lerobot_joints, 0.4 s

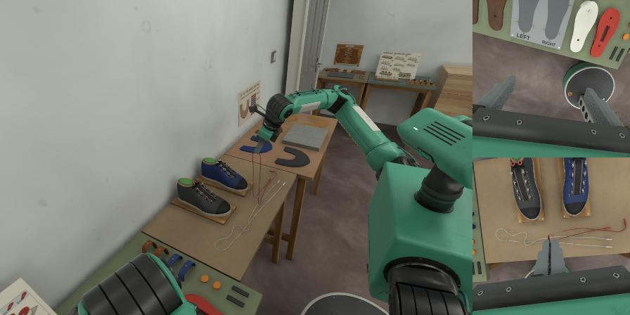R joints 122 44 -96 108 97 -88 64, 580 -187 318, 37 0 -93, 0 -100 0, 1. L joints 165 70 -139 94 113 -112 18, 456 533 367, 0 0 -100, 0 -100 0, 110. Torso joints 534. Base. Camera 314 599 817, 35 -76 -54, -91 -41 -2
{"right_j1.pos": 121.7, "right_j2.pos": 43.7, "right_j3.pos": -95.8, "right_j4.pos": 108.2, "right_j5.pos": 96.8, "right_j6.pos": -88.5, "right_j7.pos": 64.2, "right_grip.pos": 1, "left_j1.pos": 164.9, "left_j2.pos": 70.2, "left_j3.pos": -139.1, "left_j4.pos": 94.3, "left_j5.pos": 112.6, "left_j6.pos": -111.8, "left_j7.pos": 18.4, "left_grip.pos": 100, "t1.pos": 533.6, "forward.pos": 0.0, "left.pos": 0.0, "turn_left.pos": 0.0}

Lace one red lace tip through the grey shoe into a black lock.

{"right_j1.pos": 114.4, "right_j2.pos": 35.2, "right_j3.pos": -97.4, "right_j4.pos": 108.4, "right_j5.pos": 95.7, "right_j6.pos": -84.0, "right_j7.pos": 69.5, "right_grip.pos": 0, "left_j1.pos": 164.9, "left_j2.pos": 70.3, "left_j3.pos": -139.2, "left_j4.pos": 94.5, "left_j5.pos": 112.5, "left_j6.pos": -111.7, "left_j7.pos": 18.5, "left_grip.pos": 100, "t1.pos": 535.2, "forward.pos": 0.0, "left.pos": -0.2, "turn_left.pos": 0.0}
